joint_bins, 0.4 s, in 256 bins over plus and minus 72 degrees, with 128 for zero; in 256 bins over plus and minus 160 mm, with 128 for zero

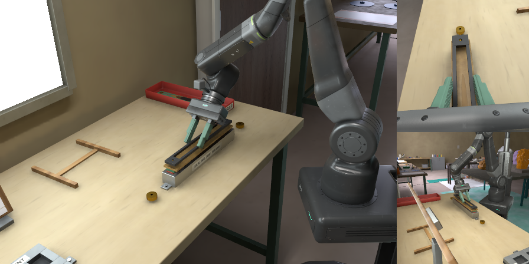R joints 27 31 96 55 61 65, 491 -86 79, 41 60 -69, 82 -57 0, 35. Torso joints 410. Base. Camera 458 975 705, 2 -87 -49, -100 0 -3

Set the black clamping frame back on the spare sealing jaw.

128 130 128 129 127 126 58 128 128 128 128
